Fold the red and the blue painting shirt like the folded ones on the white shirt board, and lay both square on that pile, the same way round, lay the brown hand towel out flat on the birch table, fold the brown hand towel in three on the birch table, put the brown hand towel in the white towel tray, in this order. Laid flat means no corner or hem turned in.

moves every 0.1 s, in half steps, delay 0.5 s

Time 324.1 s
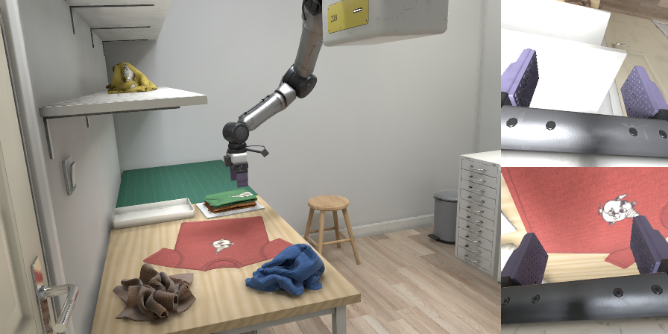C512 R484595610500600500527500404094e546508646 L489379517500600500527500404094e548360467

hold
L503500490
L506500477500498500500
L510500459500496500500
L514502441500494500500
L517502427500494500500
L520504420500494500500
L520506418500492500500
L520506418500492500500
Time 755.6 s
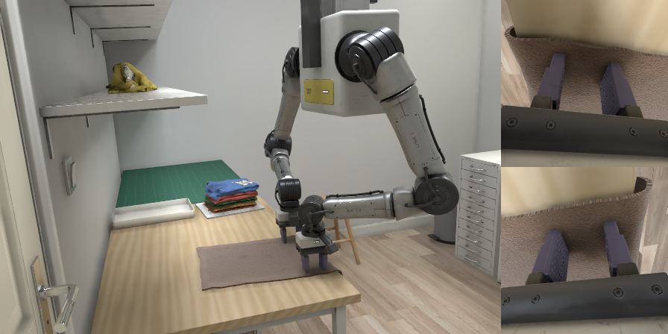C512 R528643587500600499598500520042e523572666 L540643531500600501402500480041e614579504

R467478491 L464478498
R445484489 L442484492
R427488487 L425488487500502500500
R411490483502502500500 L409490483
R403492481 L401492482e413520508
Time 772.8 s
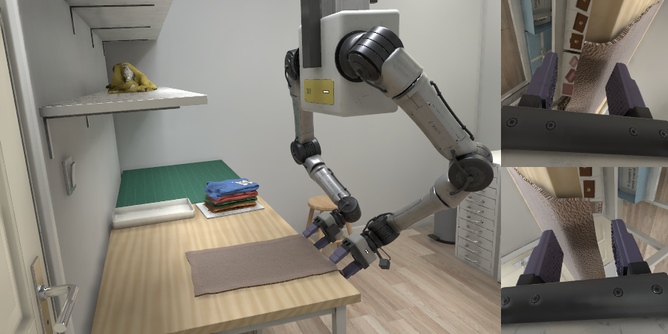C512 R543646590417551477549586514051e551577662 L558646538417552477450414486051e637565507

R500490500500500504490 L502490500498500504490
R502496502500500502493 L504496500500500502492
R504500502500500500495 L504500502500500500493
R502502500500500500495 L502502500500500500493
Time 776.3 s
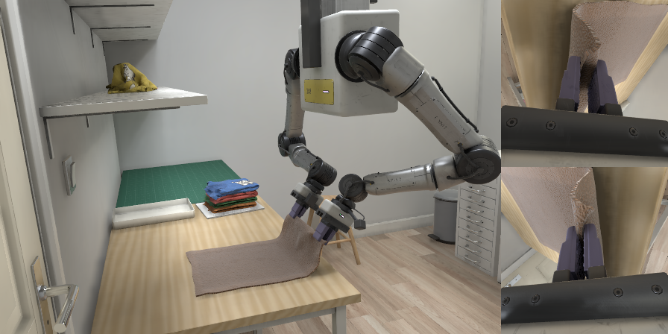C512 R529621586443580484578559521005e537571672 L543621534443580484422441479013e641562509

R459496488507502475500 L459496486508500477500e432536515
R461500490507502475500 L459500488507500475500
R461504490508500475500 L459504490507500475500
R459506488507500475500 L459506488507500475500
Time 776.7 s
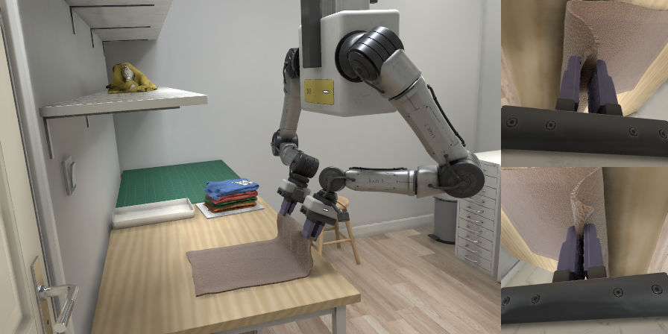C512 R521618584459591489587542525005e529571670 L535618531460591488413458476013e630571508

R461506488507500475500 L459506486507500475500
R463506490507500475500 L461506488507500475500
R463510490507500475500 L463510488506500477500
R465514491508500475500 L465514489506500477500
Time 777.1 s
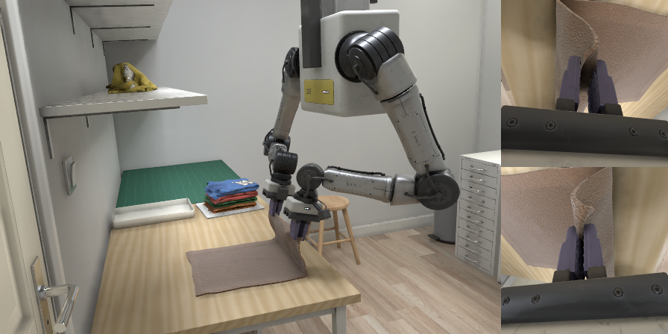C512 R512617582477597494594524526005e521572666 L526617529477597494406477474013e615579511

R467518491508500475500 L465518489507500475500
R467520491507500475500 L467520491507500475500
R469520491507500475500 L469520491507500475500
R473522491507500475500 L471522493508500477500
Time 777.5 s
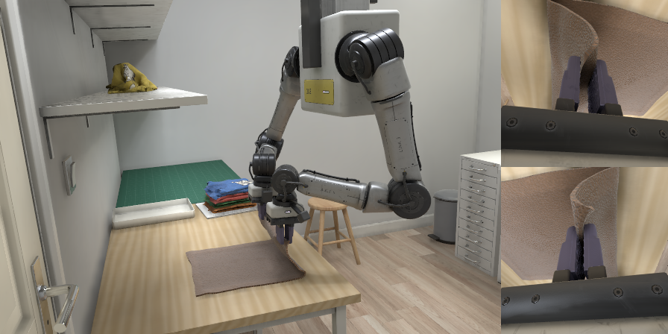C512 R503618579496600499596504527005e513572661 L517618526497600499404497474013e598584513

R477526494507500475500 L473526493508500477500e434496439
R477526494508500475500 L477528492507500475500e432494417
R479528490508500475500 L481528486507498475500e438490440
R484530494507500475500 L484530494507498475500e443488464
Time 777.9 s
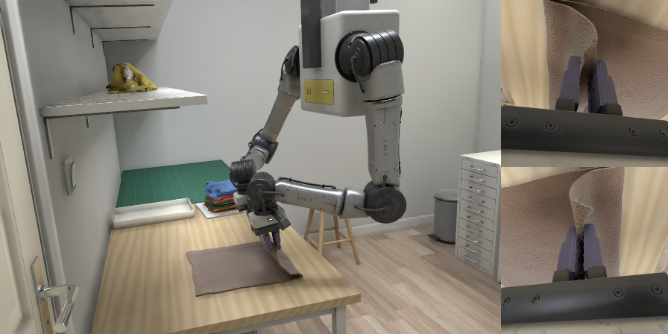C512 R495622577515599505595484526005e507572655 L509622524516599504405516474013e583586513

R488532501507500475500 L488532499506500477500e446488479
R490532499506500477500 L488530497506500477500e449488491
R492528497506500478500 L490528497506500478500e454488500
R494526497506500480500 L494526497506500480500
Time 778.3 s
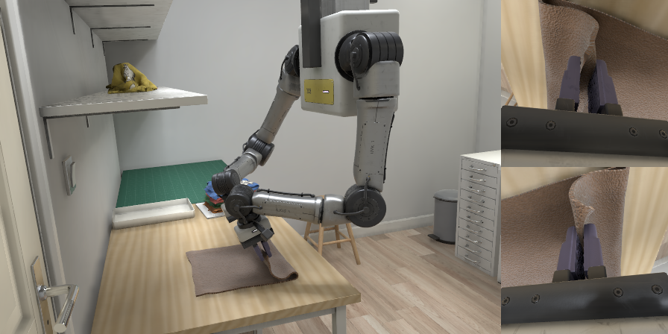C512 R490627576534593510590464525005e503572647 L503628523534593509410536476013e568586504

R496522500506500484500 L498522500506500484500
R500516500505500488500 L500514500503500490500
L500508500500500496500
R500502502 L500502500500500498500
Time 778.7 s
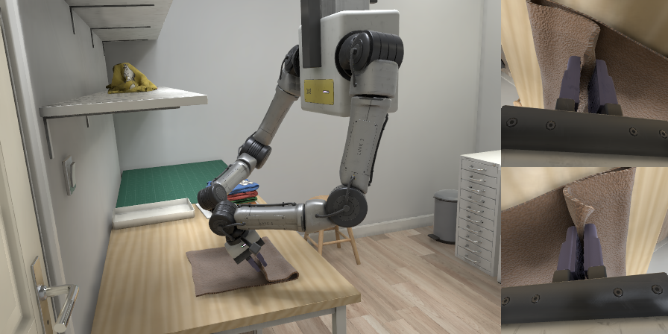C512 R487634575551585514582447523005e500573638 L500634522552584514419553477013e556583499

L500500500
hold
hold
hold
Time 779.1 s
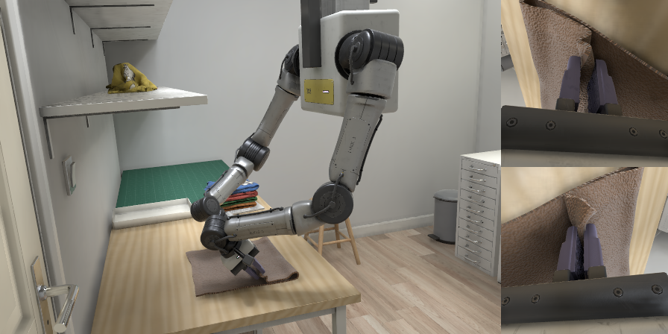C512 R486639574561577517574436520005e498573630 L499639521561577517426564480013e549581500

R500502500500500500510 L500500500500500500504
R500500500500500500504
R500498500500500500511 L498498500500500500510
R500498500
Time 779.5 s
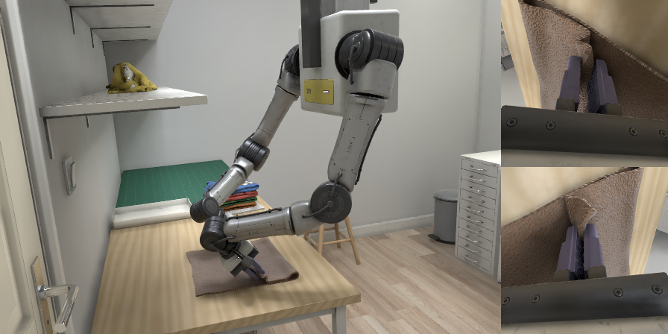C512 R486639575562577517574436520005e498573630 L499639521562576517426564480013e548581500

R498496500500500500509 L498498500
R498496500 L498498500
R498496500 L498498500
hold
L500498500
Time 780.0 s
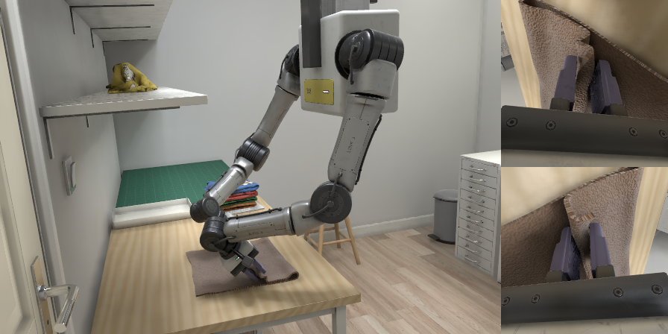C512 R486639574562577517574436520015e498573630 L499639521562576517426565480023e548581500

hold
hold
R498500500500500504500 L500500500498500504503
R498498500497500510503 L498500500497500510500
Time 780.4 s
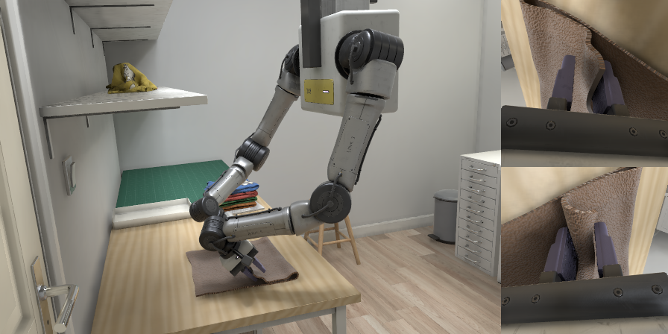C512 R485638574562577517574436520024e498573630 L499639521562576517426565480023e548581500

R498500500494500516500 L496500498496500516500
R494502499494500520504 L496500498494500520500
R492502497494500522500 L492500497494500523500
R490502497494500523500 L488500497493500525504
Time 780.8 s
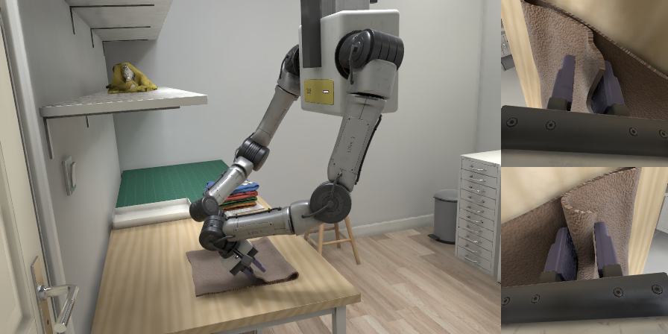C512 R485638574562577517574436520024e498573630 L499639521562576517426564480023e548581500

R488502495492500525500 L488502497493500525500
R484502496492500525500 L486502497493500525500
R482502496492500525503 L484502496492500525500
R480502494493500527500 L480504494492500525500
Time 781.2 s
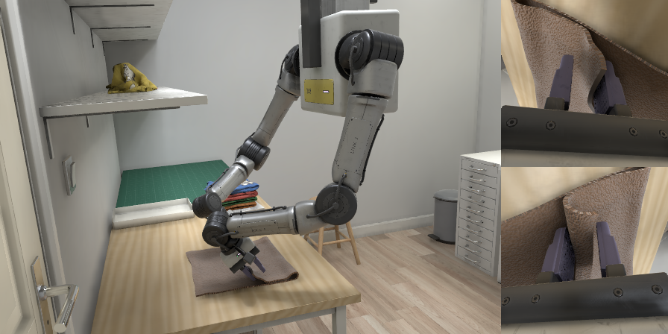C512 R484638574553584515581445522028e499573634 L498638521553583515420555478026e552582499

R477504494493500527500 L475504493493500525500
R473506491492500525500 L473504491493500525500
R475502493492500523500 L475502492493500525500
R478492494494500523506 L480494494494500523507
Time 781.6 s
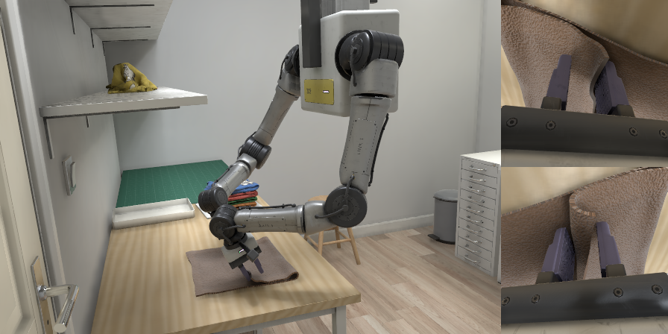C512 R482639574536593510589462525028e500573639 L495639520536593510411537475030e557583497

R486474497496500522500 L486474497494500522500
R492456497494500518503 L492456499494500518510
R506458503497500512500 L506458503497500512500
R521468508497500510503 L523468506497500508512
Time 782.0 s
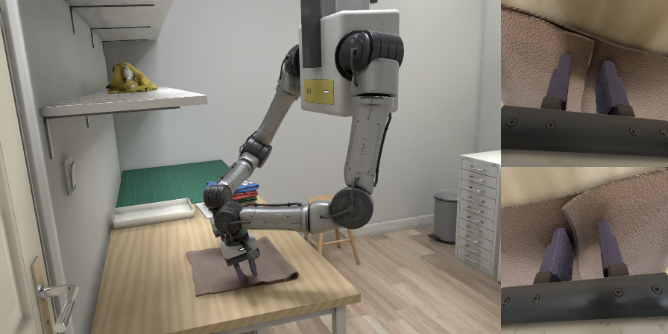C512 R476639572517598504595483526031e501572642 L490639519517598505405518474030e560583495

R539478512497500508500 L539476510497500508500
R551482513499500506503 L551482513499500508503
R553486513499500506500 L553486515499500506500
R553490513497500506500 L551490515497500506500
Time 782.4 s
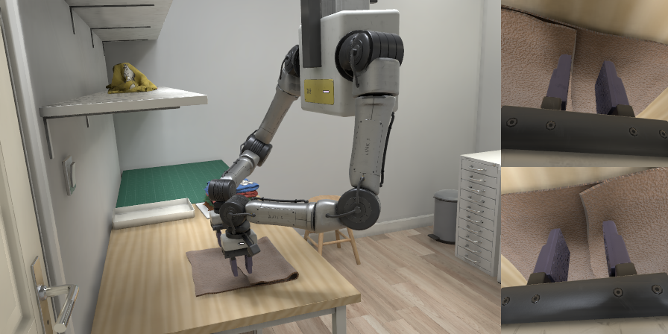C512 R473634571501600500596499527040e501571646 L487634518501600500404501473031e564584493

R549496515497500506500 L549496515497500506500
R545500514500500504500 L547502515500500504500
R543502512500500504500 L545502512500500504500
R543502512500500504503 L545502510498500504503
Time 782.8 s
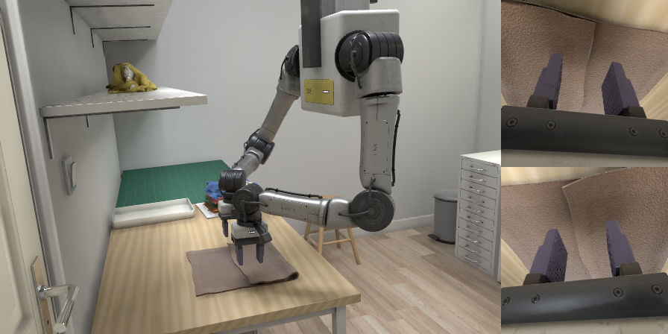C512 R481628573494600498596506527046e505571652 L494628520494600499404494474046e573584491

R545506512500500504500 L547506513498500504500
R545508512498500504504 L547508515500500504500
R541510512498500504500 L541510512500500504500
R535510511 L537510510e538494506
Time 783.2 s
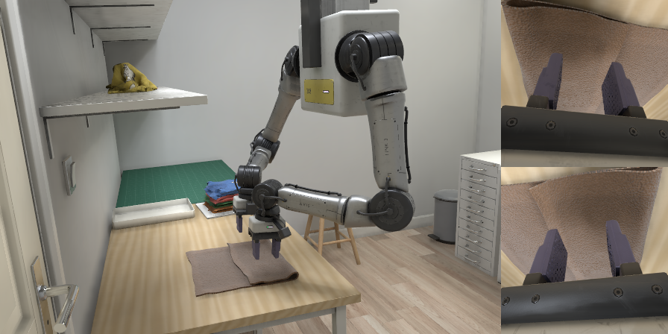C512 R492627576490599497596510527046e511572657 L505627523490599498404490474046e584584490

R525510507500500502500 L529510509500500502500
R520508504 L522508506
L510504503
R502500500
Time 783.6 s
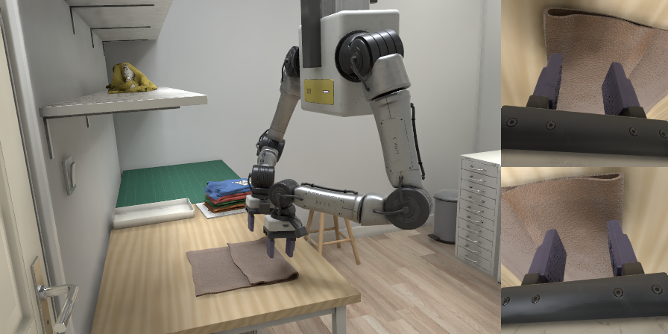C512 R501628579487599496595514526050e516573661 L516628526487599496404486474049e594583489

hold
hold
R500502500 L502502500
R500512500e494508499 L500510500e502510500
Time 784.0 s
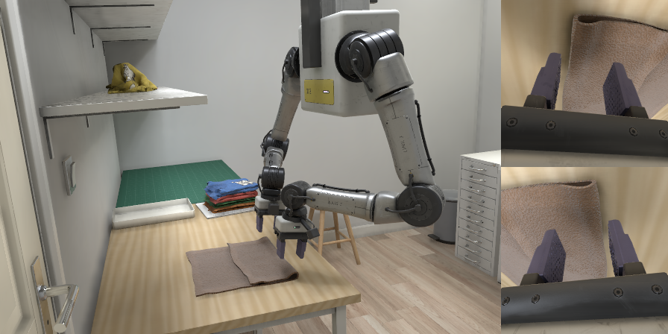C512 R508630581485599496595515526050e520573663 L522630528485599496405485474049e601581490

R500526500e494524499 L500526500e500526500
R500536500e498538500 L500538500e500538498
R500538500e500542500 L500540500e500542498
R500532500e500534500 L500530498e502534500
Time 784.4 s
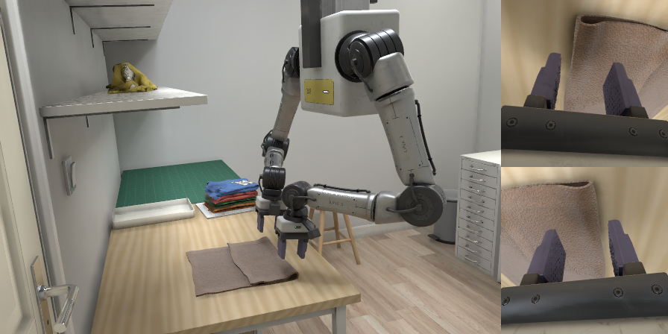C512 R508630581485599496595515526050e521573663 L523630528485599496405485474049e601581490

R500516500e500518500 L500514500e502518500
R500504500 L500504500
hold
hold
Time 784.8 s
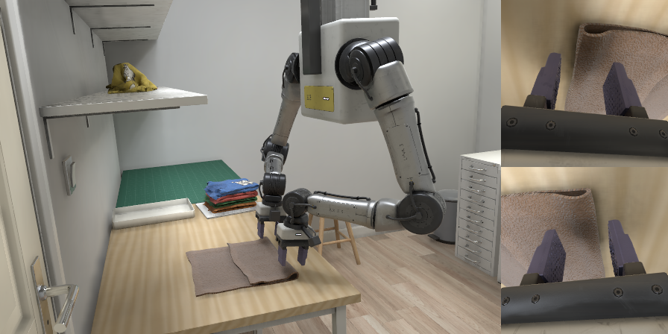C512 R508636581485599496595515526050e520578663 L523637528485599496405485474049e601586490

hold
R500502500 L498504502
R498504498500500498500 L496506502500500498500
R496506498500500496500 L496504502500500496500
R496506498502500496497 L494504499500500496497
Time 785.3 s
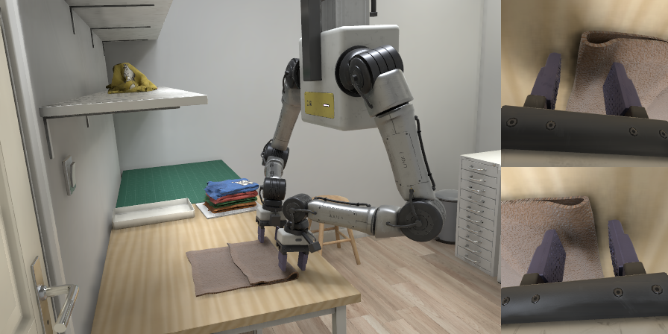C512 R508639581485599496595515526050e520582663 L523640528485599496405485474049e601591490

R498506500502500496500 L494506499502500496500
R498506498500500496500 L496506502502500496500
R496506498501500494500 L496506502500500496500
R496504500502500496496 L496504502500500496500
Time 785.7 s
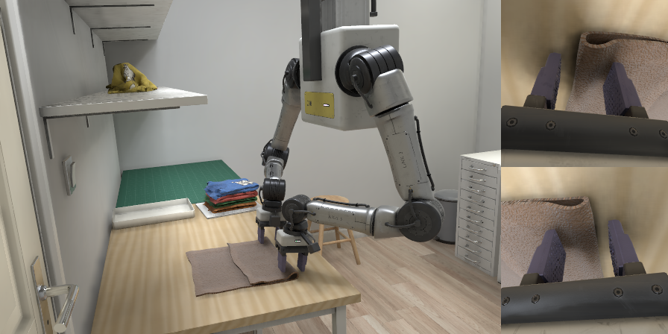C512 R508640581486599496595514526050e520582663 L522640528486599496405486474049e600591490

R498502500502502498500 L496502500
R500502500
hold
hold
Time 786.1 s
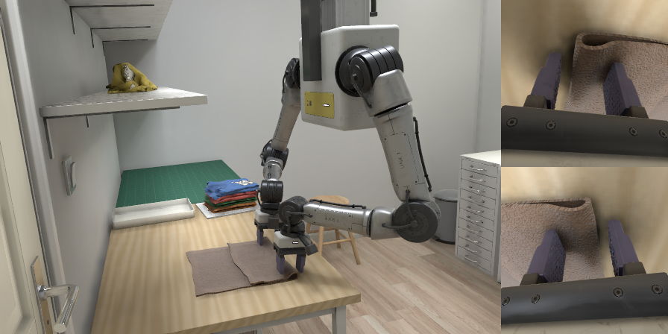C512 R507641580490599497596511527048e519583662 L521642528489599497404489473049e598592491

hold
hold
R500502500
R500504500 L500504500
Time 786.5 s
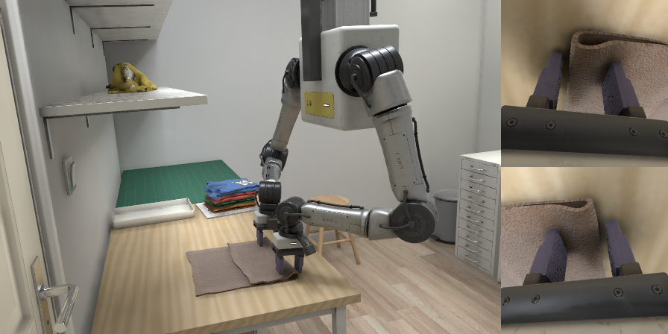C512 R507642580491600498596509526046e519583661 L521642528491600497404490473046e597592491

R500506500
R500506500
L500502500
R500504500 L500504500
R502506500500500500495 L502504500500500498495
R504504500 L504502500
R506504501500500498490 L506502501500500500489
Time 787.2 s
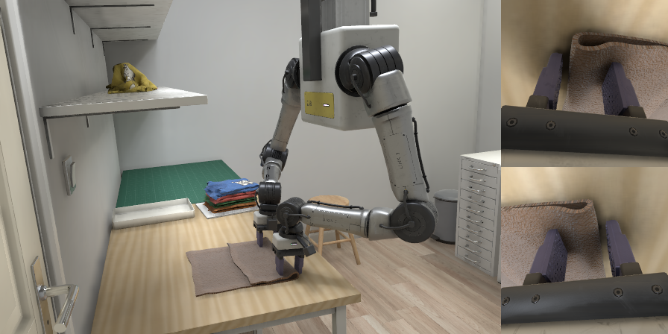C512 R507643580491600498596509526046e519583661 L521642528491600497404490473046e597592491

R508506503 L508502503
R510506503500498498494 L510502503500500500484
R512506503 L510504503
R512506503500500498493 L510504501500500498494
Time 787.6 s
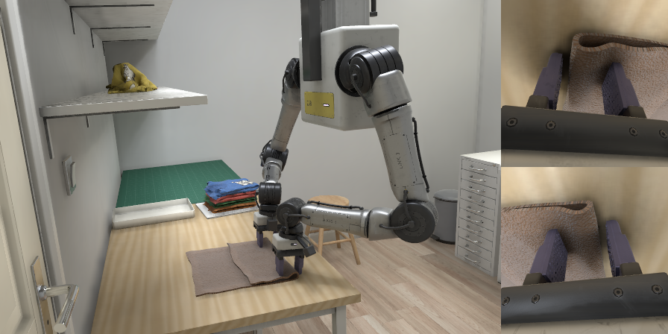C512 R507643580491600498596510526046e519583661 L521643528491600497404491473046e597592491

R512506503 L510504501
R510508505502500498493 L510506503500500498494
R512506505 L510506503
R512508505500500498493 L510506503500500498493
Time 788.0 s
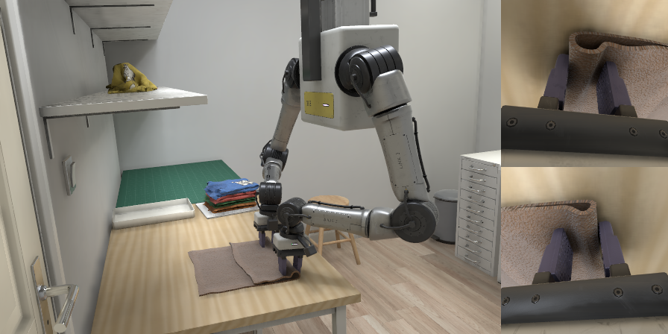C512 R507643580491600497596510526031e519583661 L521643528490599497404490473031e598592491

R512508505 L510506503
R512508505502500498493 L510506503500500498492
R512508505 L512506503
R512508505500500498493 L512506501500500498493
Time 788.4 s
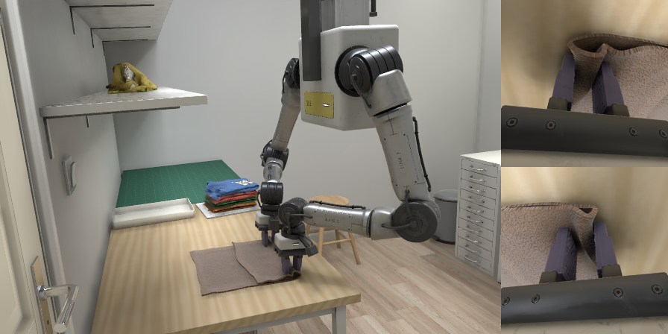C512 R508643580491600497596510526022e520583662 L522643528491600497404490473022e599592491

R512508505 L512506501
R514510505502500498495 L512506503500500498493
R516510506 L514506503500500498493
R515510508 L512506503500500498493
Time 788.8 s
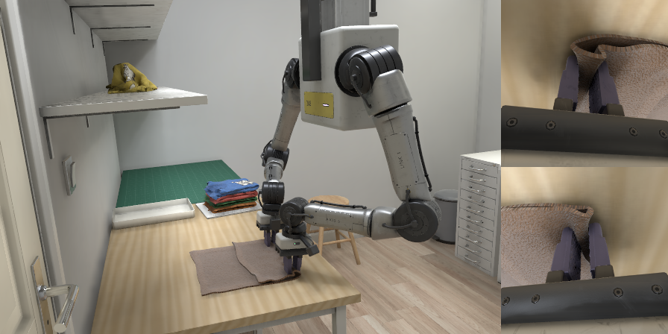C512 R509643580491600497596510526013e520583662 L523643529491600497404490473015e599591491

R513508507
hold
L508506501
R508508505
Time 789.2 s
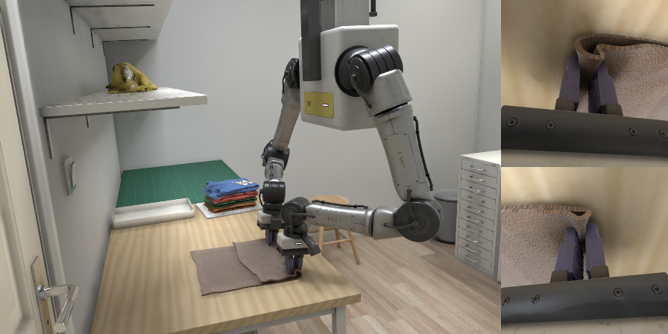C512 R510642581490599497596510526007e521583662 L524643529491600497404490473013e600591491

hold
hold
hold
R508502505500500496500 L506498501502500496500
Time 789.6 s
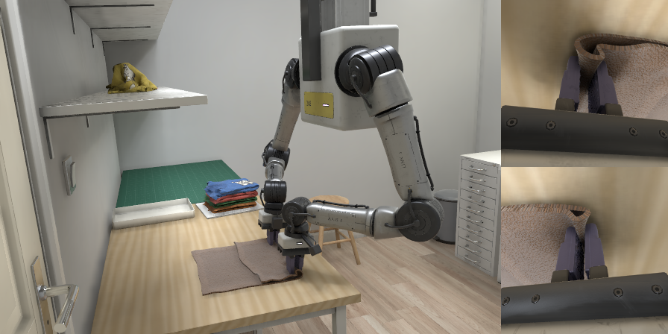C512 R511642581490600497596510526006e521583663 L525643529490599497404490474013e601591491

R506492503503500494500 L506488501503500494500
R502482502503500492500 L502478500503500492500
R494472499503500492500 L494468499503500492500
R488464499503498492500 L488462497503500490500
R488462497503498490500 L488462497503500490500
R486462495503500490500 L484462496503500490500
